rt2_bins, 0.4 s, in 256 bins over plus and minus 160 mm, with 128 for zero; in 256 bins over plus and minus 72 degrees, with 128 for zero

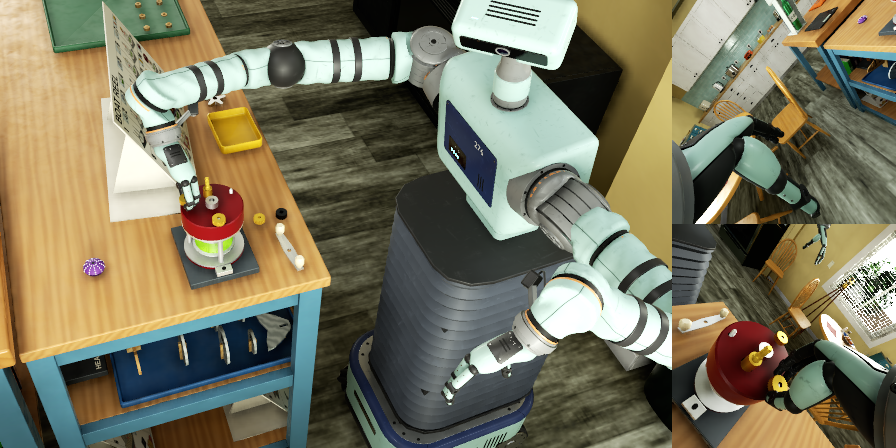R 629 -143 154, 0 1 -100, -12 99 1, 20, tips 13 23 105, 20 55 105, 6 57 105. L 356 449 248, 0 0 -100, -100 0 0, 81, tips 13 10 103, 18 -89 104, 3 -90 105. Base. Camera 841 877 1188, -32 -61 -73, -92 39 8

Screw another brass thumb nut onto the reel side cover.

0 128 128 128 128 127 110 250 130 143 121 127 119 125 128 120 125 128 128 128 128 128 128 0 128 128 128 128 128 128 128 128 128 128 128 128
